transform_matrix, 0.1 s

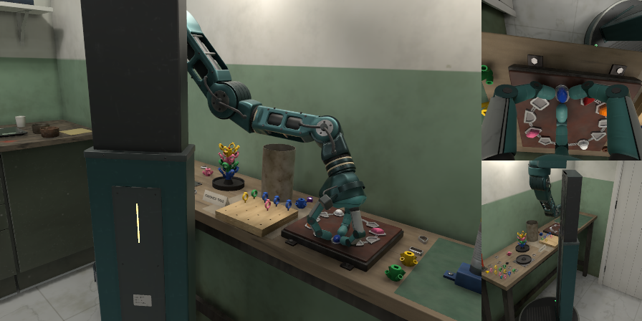R -196 -462 877, 0 0 -100, 89 46 0, 25, tips 0 -20 136, 18 11 136, -18 11 136. Base. Camera -918 -278 1254, 96 5 -27, 6 -100 3
matrix: -0.458 0.889 -0.001 -0.196 0.889 0.458 0.000 -0.462 0.000 -0.001 -1.000 0.877; gripper: 0.025; thumb: 0.000 -0.020 0.136; index: 0.018 0.011 0.136; middle: -0.018 0.011 0.136
base: 0.000 0.000 0.000

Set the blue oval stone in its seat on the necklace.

matrix: -0.492 0.871 -0.001 -0.190 0.871 0.492 -0.001 -0.458 0.000 -0.002 -1.000 0.901; gripper: 0.031; thumb: 0.000 -0.025 0.136; index: 0.021 0.012 0.136; middle: -0.021 0.012 0.136
